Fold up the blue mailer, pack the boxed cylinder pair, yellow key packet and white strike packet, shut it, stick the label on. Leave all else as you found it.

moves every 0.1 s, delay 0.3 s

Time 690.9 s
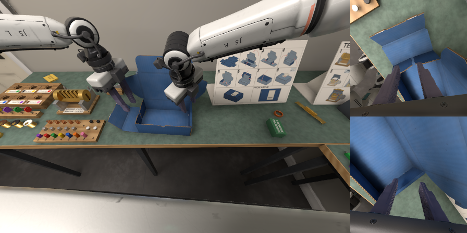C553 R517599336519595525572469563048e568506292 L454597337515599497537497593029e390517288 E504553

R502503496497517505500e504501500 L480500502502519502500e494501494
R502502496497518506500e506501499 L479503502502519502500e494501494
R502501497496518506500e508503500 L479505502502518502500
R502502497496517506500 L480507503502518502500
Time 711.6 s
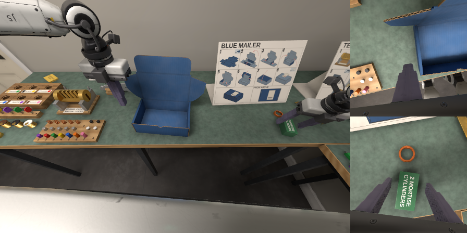C553 R635620325508597524595500470078e636535237 L451591334500600500599500488000e393510288 E504553

hold
R500500500501500500460
R500500500500500500460
R500500500500500500460
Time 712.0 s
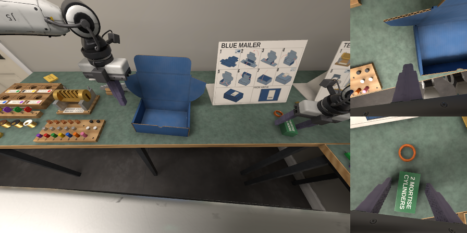C553 R635622325508597524595500470078e636536237 L451591334500600500599500488000e393510288 E504553

hold
R500500500500500500460
R500500500500500500460
R500500500500500500490
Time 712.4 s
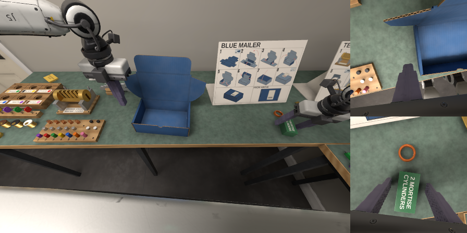C553 R635622325508597525595500470075e636536237 L451591334500600500599500488000e393510288 E504553

R500500500500500500490
R500500500500500500490
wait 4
R500477500
R499454500500499500500
R495444501500498500500
R488448501500498500500
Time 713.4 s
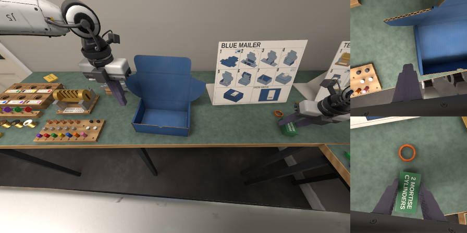C553 R635622325508597525595500470044e636536237 L451591334500600500599500488000e393510288 E504553

R472463502500498500500
R456480502500498500500
R448492502500498500500e496488514
R447497502500498500500
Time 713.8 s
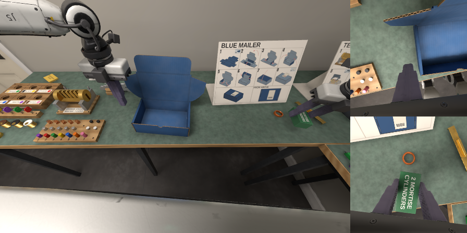C553 R633601325507597525596500472044e637533234 L451591334500600500599500488000e393510288 E504553

R446498502500498500500
R446500501500498501500
R446499502500498501500
R446499502500498501500
